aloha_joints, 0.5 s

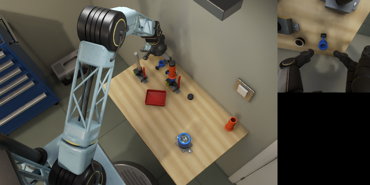R joints -29 46 2 96 -11 28 -58, 725 369 924, 19 3 -98, -14 99 0, 63, tips 0 -44 175, 30 124 158, 0 42 178, -30 124 157. Torso joints 574. Camera 239 -302 2019, 20 45 -87, 79 -60 -13
[-0.511, 0.802, 0.031, 1.668, -0.200, 0.496, -1.013, 0.42, 0.000, -0.044, 0.175, 0.030, 0.124, 0.158, 0.000, 0.042, 0.178, -0.030, 0.124, 0.157, 0.574]

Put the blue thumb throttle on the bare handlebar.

[-0.521, 0.855, 0.009, 1.664, -0.183, 0.446, -1.025, 0.33, 0.000, -0.038, 0.175, 0.030, 0.125, 0.157, 0.000, 0.035, 0.178, -0.030, 0.124, 0.157, 0.574]
